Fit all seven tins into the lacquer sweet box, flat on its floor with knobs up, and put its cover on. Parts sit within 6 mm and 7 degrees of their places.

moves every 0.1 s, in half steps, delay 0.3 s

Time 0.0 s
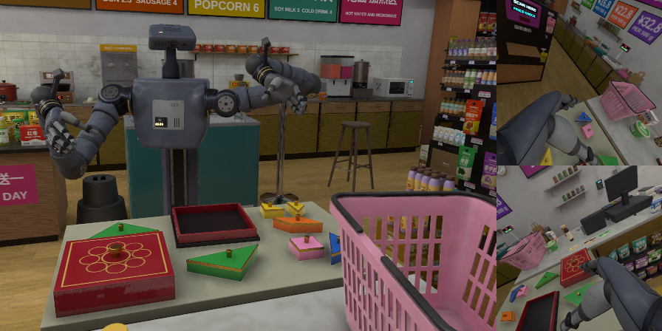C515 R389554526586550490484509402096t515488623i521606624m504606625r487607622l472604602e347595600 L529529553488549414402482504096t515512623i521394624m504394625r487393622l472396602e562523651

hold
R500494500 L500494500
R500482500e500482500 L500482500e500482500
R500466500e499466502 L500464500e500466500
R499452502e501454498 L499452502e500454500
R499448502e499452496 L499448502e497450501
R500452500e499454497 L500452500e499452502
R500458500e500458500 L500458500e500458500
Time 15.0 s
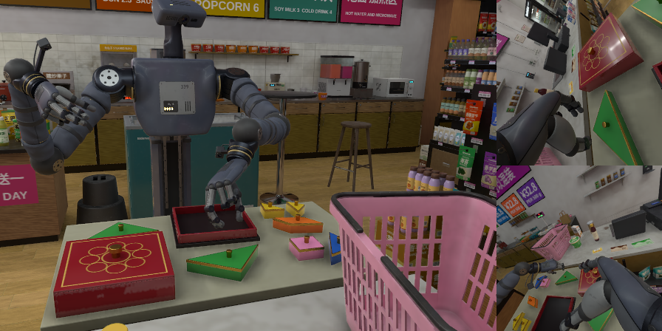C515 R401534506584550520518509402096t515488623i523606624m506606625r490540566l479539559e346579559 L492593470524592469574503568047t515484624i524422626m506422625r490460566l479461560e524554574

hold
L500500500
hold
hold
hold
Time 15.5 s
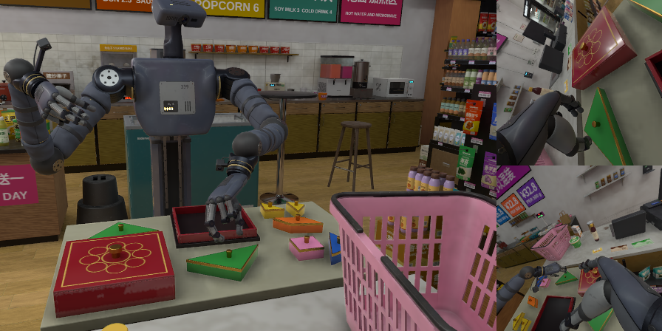C515 R401534506584550520518509402096t515488623i523606624m506606625r490540566l479539559e346579559 L492597470524592469574503567047t515484624i524422626m506422625r490460566l479461560e523556575

L500506500t500494500i500506500m500505500
L501514498
L501528498500500503500t500494500i500506500m500505500
L501536498t500496500i500506500m500505500
L501536498t500496500i500506500m500505500e493506499
L498530499t500496500i500506500m500505500
L498520499t500496500i500506500m500505500
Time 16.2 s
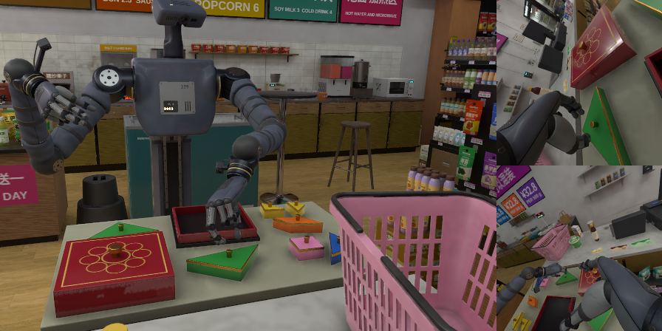C515 R401534506584550520518509402096t515488623i523606624m506606625r490540566l479539559e346579559 L492603470523592469574504567033t515477624i524430626m506428625r490460566l479461560e522558575

L499516502t500496500i500506500m500505500
Lt500495500i500506500m500505500
Lt499495500i500506500m500505500
Lt499495500i500507500m500505500
Lt500495500i500507500m500505500
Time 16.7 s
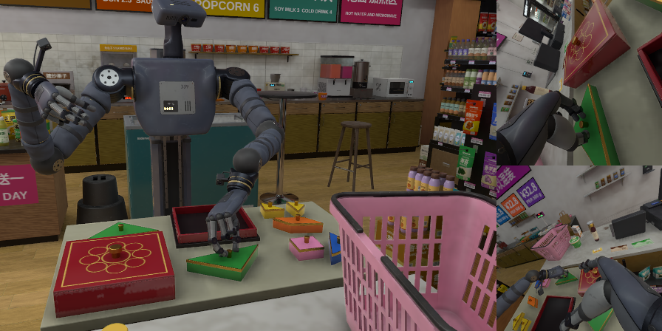C515 R401534506584550520518509402096t515488623i523606624m506606625r490540566l479539559e347579559 L492608469523592469574504567019t516471625i524439626m506436625r490460566l479461560e521559575

Lt500495500i500507499m500505500
Lt500500499i500504499m500505500
Li499502499m500505500
Lt501492498i499504499m500502499r500500499
Lt502484496i498506498m500503497r500500497l500500498
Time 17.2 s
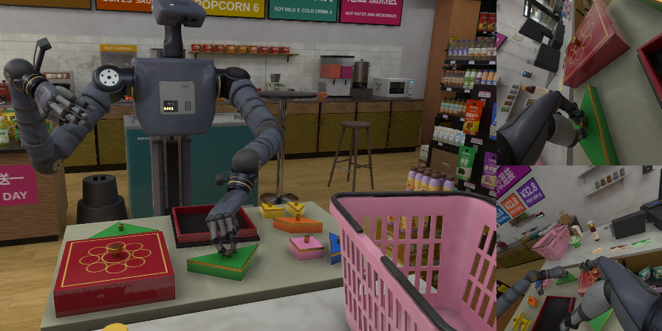C515 R401534506584550520518509402096t515488623i523606624m506606625r490540566l479539559e347579559 L492608469523592469574504567008t515467625i524446626m506443626r490460566l479461560e521559575

Lt502478493i498509496m500505496l501500497
Li498510496m500507496r500500497
Lt502481494r500500497l501499497
Lm499508496r500500497
Lt501482494r500500497l500500498
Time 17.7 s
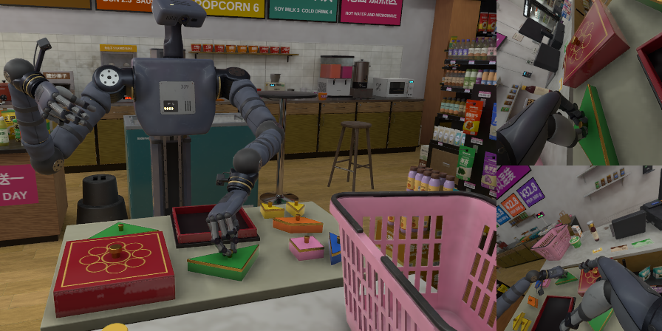C515 R401534506584550520518509402096t515488623i523606624m506606625r490540566l479539559e347579559 L492608470523592469574504568005t515465624i524448626m506444625r490460564l479461557e521559575

L500500500r500500497l500500498
L500492500
L500478500r500499497l500499498
L500454500
L498436509
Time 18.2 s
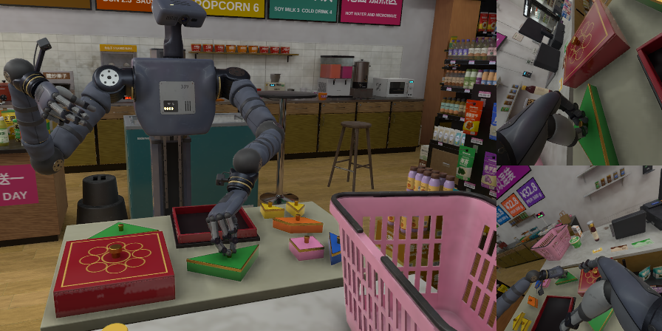C515 R401534506584550520518509402096t515488623i523606624m506606625r490540566l479539559e347579559 L492608470523592469574504568004t515465624i525448626m506444625r490460559l479460554e521559575

L493430528500502500500r499499499l500499499
L487436551500504500500
L483450573500506500500
L477468589500506500500t502483494r500498499
L474484600500508500500
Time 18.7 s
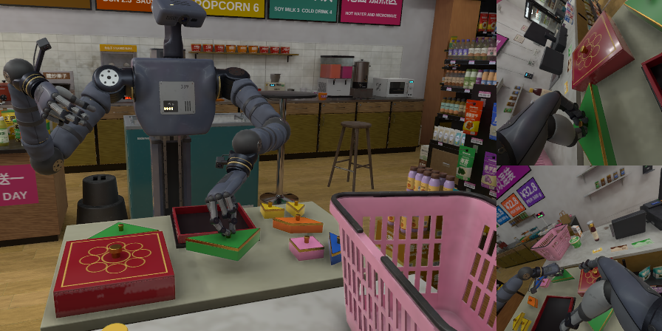C515 R401534505584550520518509402096t515488623i523606624m506606625r490540566l479539559e346579559 L490592477523592468575504566003t515464624i525449626m506444625r490459557l478459552e528556578

L474494607502508501500e553514552
L474500610503508500500
L471500610503510500500
L471500610500510500500
L471500610500508500500
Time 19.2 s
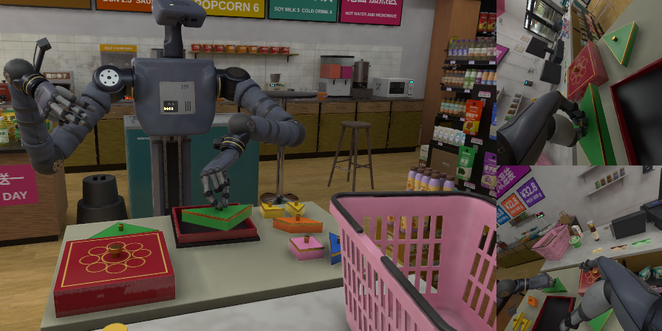C515 R401534506584550520518509402096t515488623i523606624m506606625r490540566l479539559e347579559 L484589501521592467579504561003t515465624i525449626m506444625r490457556l478458551e542560591

L472502606502508501500
L474502600502508501500
L477506589503508500500
L480512579501506498500
L484520562500506500500
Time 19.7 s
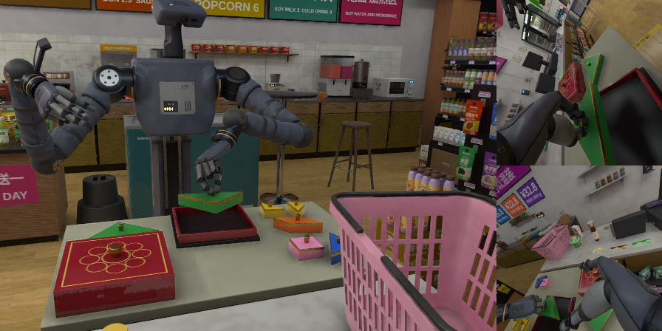C515 R401534506584550520518509402096t515488623i523606624m506606625r490540566l479539559e346579559 L476589532518592465584504554003t515465624i525449625m506444625r490457556l478458551e550564605

L488526544
L494524523
L497520508
L499512502
Lt503482494i496509496
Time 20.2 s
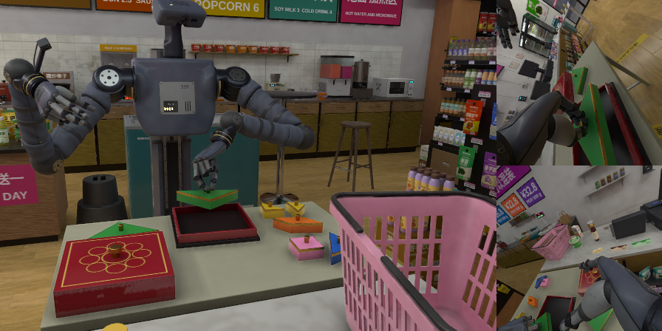C515 R401534506584550520518509402096t515488623i523606624m506606625r490540566l479539559e346579559 L473595544517592464586504551003t515465624i525449625m506444625r490457556l478458551e552568613

hold
hold
hold
L500500500502500501500
L500502500
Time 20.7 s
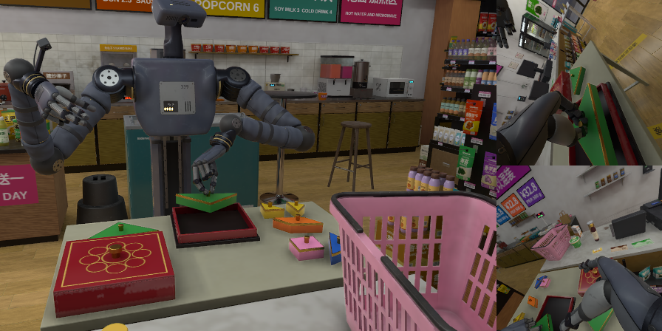C515 R401534506584550520518509402096t515488623i523606624m506606625r490540566l479539559e346579559 L473596544517592465586504551004t515464624i524448626m506444625r490457556l478458551e552568613

L503504500502498501500
L504506501502496501500
L503506502502496501500
L502506501502496501500
L500506500
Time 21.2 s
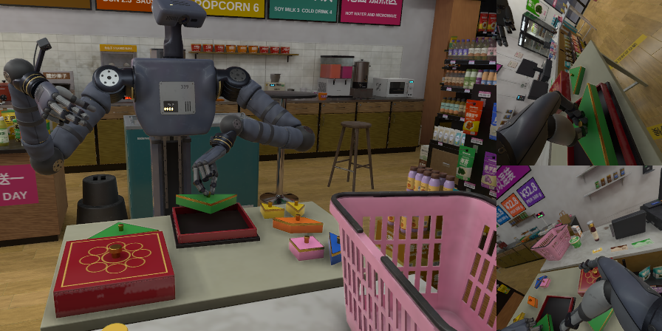C515 R401534506584550520518509402096t515488623i523606624m506606625r490540566l479539559e346579559 L474597544516593466585504553004t515464624i524448626m506444625r490457556l478458551e552569614

L500504500502498501500
L502508501
L502514501
L499520504
L498522506
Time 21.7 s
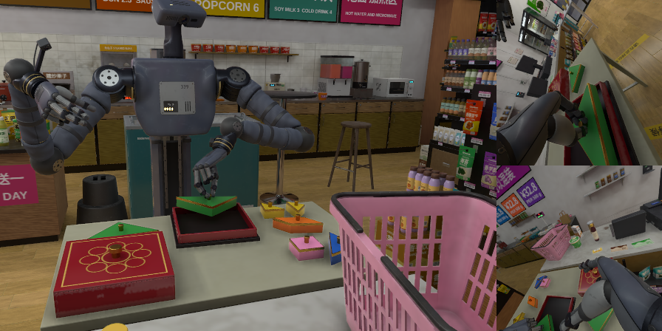C515 R401534506584550520518509402096t515488623i523606624m506606625r490540566l479539559e346579559 L474600544516593468584504555004t515464624i524448626m506444625r490457556l478458551e552570615

L498518506
L499510507
L499506504
L498506503
hold
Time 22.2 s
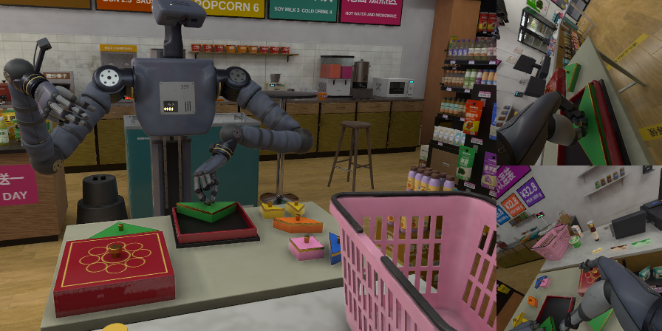C515 R401534506584550520518509402096t515488623i523606624m506606625r490540566l479539559e346579559 L474604545516593468584504555004t515464624i524448626m506443625r490457556l478458551e551571617

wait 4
Lt501491497i499505498m500505498
L502496501t500501500i500501500m500501500
Lt500502500i500498500m500499500
L499494502t500502500i500497500m500497500
L499490502t500503500i500496500m500496500
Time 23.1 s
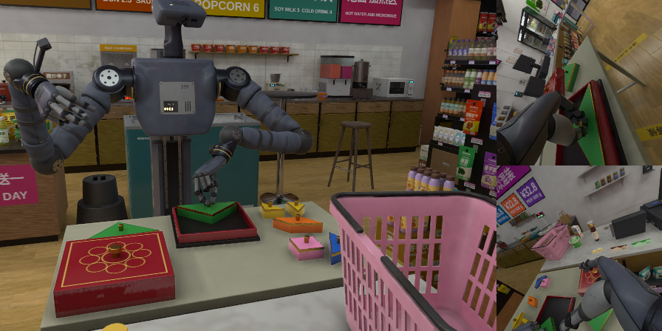C515 R401534506584550520518509402096t515488623i523606624m506606625r490540566l479539559e346579559 L473605545516593468584504555006t514466625i525447626m506443626r490457556l478458551e551572617

L499486502t500507500i500489500m500492500r500501502l500501502
Lt500513500i500483500m500487500r500503503l500501504
Lt501509500i499485500m500490500r500502506l500501503
Lr500501503l501502503
Li499498500r500500502l501502503
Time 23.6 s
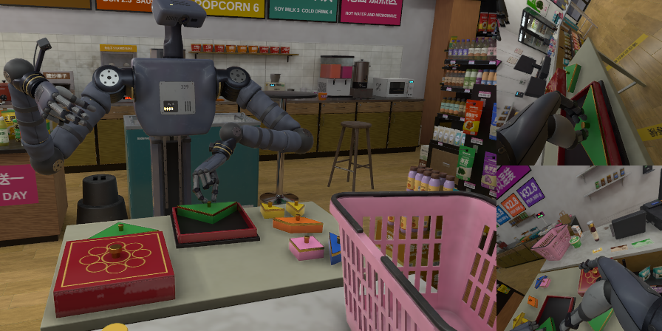C515 R401534506584550520518509402096t515488623i523606624m506606625r490540566l479539559e346579559 L473603546516593468584504555029t514476625i525433626m506431626r490459558l478459554e551571617

Lm501500500r500500502l501501504
L499494502
L499484502r500500502
L487472490500504500500r500500502
L470462476500508500500r500500502l500500501
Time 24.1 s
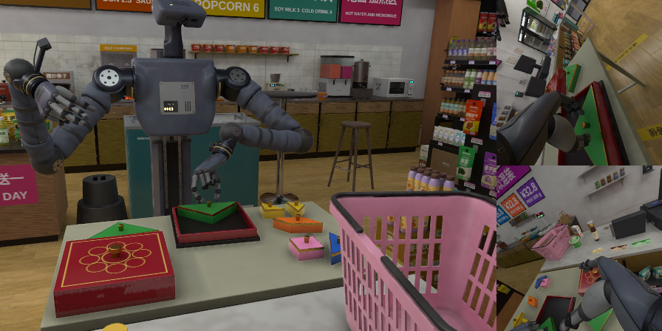C515 R401534506584550520518509402096t515488623i523606624m506606625r490540566l479539559e346579559 L473602546516593468584504555036t515479625i524428626m507428626r490460563l479461559e551571617

L449466462500514500500r500500502
L431476448500518500500
L419488441498522499500
L415494437498524499500
L411498435498524499500
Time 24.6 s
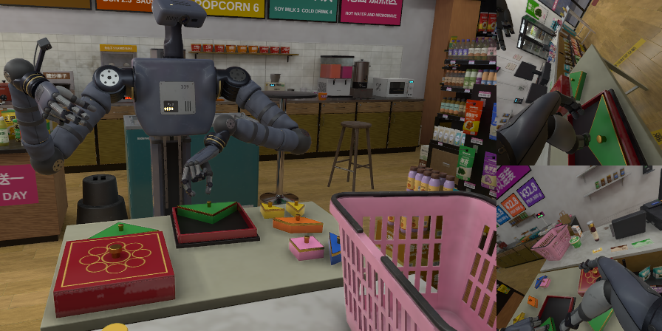C515 R401534506584550520518509402096t515488623i523606624m506606625r490540566l479539559e346579559 L461595536513593466589504545036t515479625i523428626m507428626r490460566l478461560e545570603

L413498433498524499500
L413500433499526502500
L414500434499524502500
L418502440497522500500
L424508445497522500500
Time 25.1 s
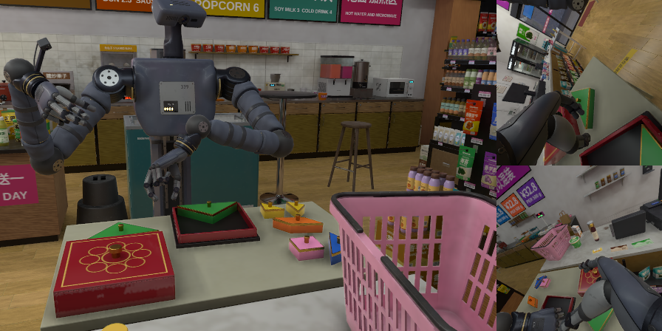C515 R401534506584550520518509402096t515488623i523606624m506606625r490540566l479539559e346579559 L437594518505593464597504523036t515479625i523428626m507428626r490460566l478461560e526567583

L436516452499518502500
L450522460499514502500e446484475
L469524475e470482484
L487522490498504499500e491488493
L498516499e500494497
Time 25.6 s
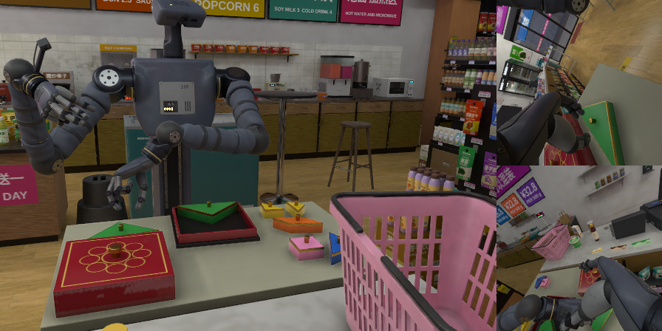C515 R401534506584550520518509402096t515488623i523606624m506606625r490540566l479539559e346579559 L419598505500593462600503507036t515479625i523428626m507428626r490460566l478461560e506562572

hold
hold
hold
hold
L501508498500500503500t500494500i500507500m500506500
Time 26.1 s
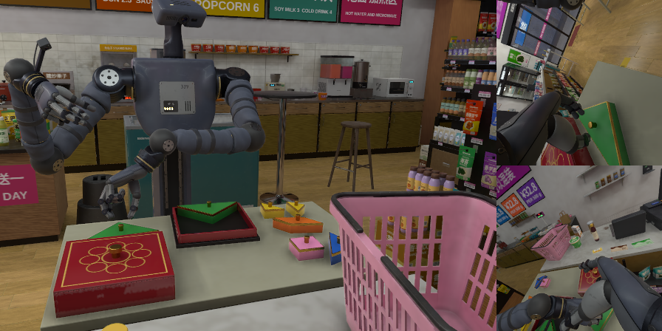C515 R401534506584550520518509402096t515488623i523606624m506606625r490540566l479539559e346579559 L419601505500592462600503506036t515479625i523428626m507428626r490460566l478461560e505560571

L501516498e504498498
L501526498t500494500i500507500m500506500e507488495
L501528498t500495500i500507500m500506500e505488497
L501526498t500495500i500507500m500506500e502492497
L500518500t500495500i500507500m500506500e502494497
L500508500t500495499i500507499m500506499e501496498
L500502500t500495499i500507499m500506499e500498500
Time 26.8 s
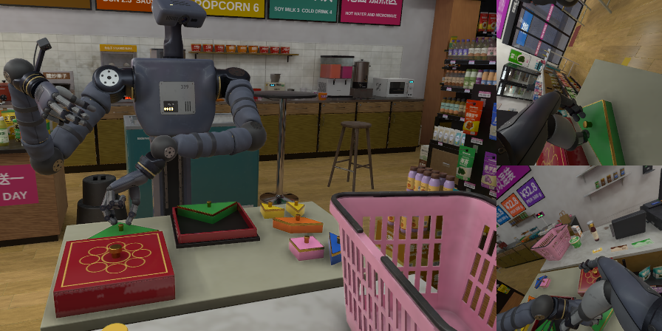C515 R401534506584550520518509402096t515488623i523606624m506606625r490540566l479539559e346579559 L419607504499593462600504506017t515470625i524439626m507438626r490460566l478461560e506558570

Lt499500500m500506500
Lt500498499i500502499m500501499
L500502500500500500500t501490497i499504498m499503498r500500499l501499498
Lt502482494i498506497m499504496r500500497l501500497
Lt502481494i498507497m499506497l501500497
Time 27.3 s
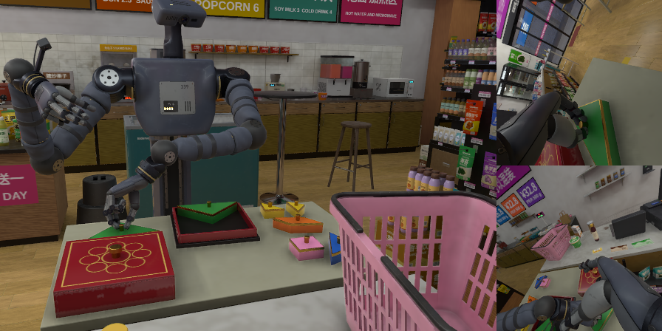C515 R401534506584550520518509402096t515488623i523606624m506606625r490540566l479539559e346579559 L419608504498592462600504506008t515468625i524446626m507444626r490460566l478461560e506558570

Lr500500497l501500497
Li498508497m500507497r500500497
Lt502484495l500500498
Lr500500497l500500498
hold
Lr500499497l500499498
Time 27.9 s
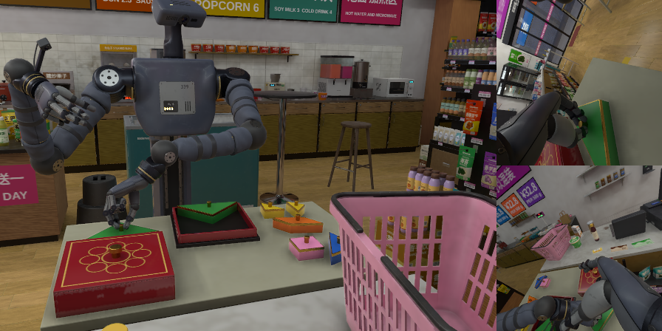C515 R401534506584550520518509402096t515488623i523606624m506606625r490540566l479539559e347579559 L419608504498593462600504506005t515465624i523445625m506444625r490460560l479461554e506558570

L502492501
L502480501
L500458500r499499499l500499499
L502440501499498502500
L513430506500492500500
L527428511500484500500r500499499l500499499
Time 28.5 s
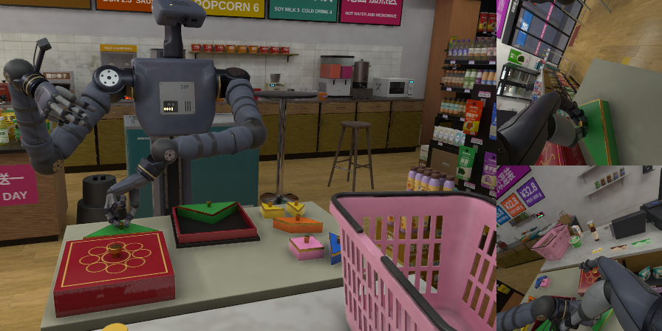C515 R401534505584550520518509402096t515488623i523606624m506606625r490540566l479539559e346579559 L419604504498593462600504506005t516465624i523445625m506444625r490459557l479459552e507556569

L543440516500476500500
L555458521500468500500
L561476523500464500500
L563486524500464500500
L563496524500464500500e547506525
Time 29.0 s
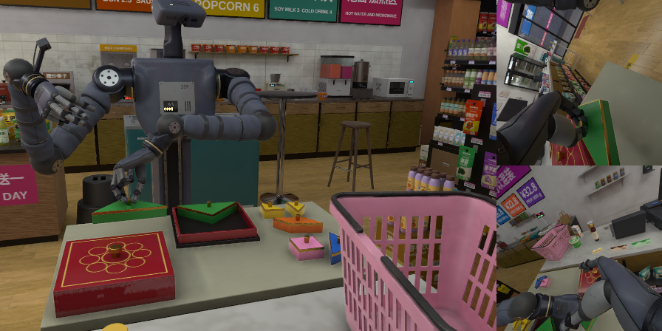C515 R401534506584550520518509402096t515488623i523606624m506606625r490540566l479539559e346579559 L429588508506592462596504526005t516465624i523445625m506444625r490458556l478458551e517550570

L563498524500464500500e544506525
L563500524502464501500e538510526
L563498524502462501500e536510526
L563498524501462498500
L563500524501464498500
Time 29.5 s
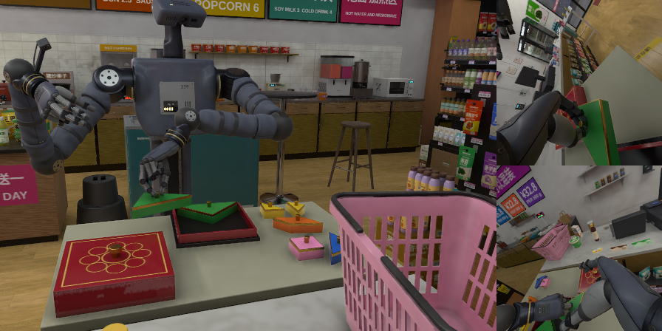C515 R401534506584550520518509402096t515488623i523606624m506606625r490540566l479539559e347579559 L447587515517593467582505557005t516465624i523445625m506444625r490458556l478458551e530552577

L561500523500464500500t500485494r500499499
L562498521500464500500
L564498523501464498500
L564500523501464498500
L563498524500464500500
